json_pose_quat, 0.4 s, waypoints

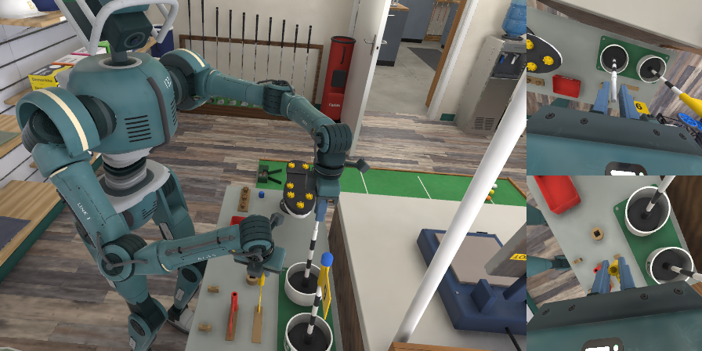R 508 -77 167, -7 36 -93, 98 21 0, 16. L 589 54 297, 0 0 -100, 46 -89 0, 18. Base. Camera 750 -584 836, -37 74 -56, 87 49 6
{"right": {"position": [0.508, -0.077, 0.167], "rotation": [0.143, -0.618, -0.764, -0.117], "gripper": 0.016}, "left": {"position": [0.589, 0.054, 0.297], "rotation": [0.002, -0.971, -0.237, 0.000], "gripper": 0.018}, "base": [0.000, 0.000, 0.000]}

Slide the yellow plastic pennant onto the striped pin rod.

{"right": {"position": [0.508, -0.078, 0.167], "rotation": [0.143, -0.620, -0.763, -0.117], "gripper": 0.000}, "left": {"position": [0.590, 0.054, 0.297], "rotation": [0.003, -0.779, -0.628, -0.003]}, "base": [-0.001, 0.000, 0.000]}
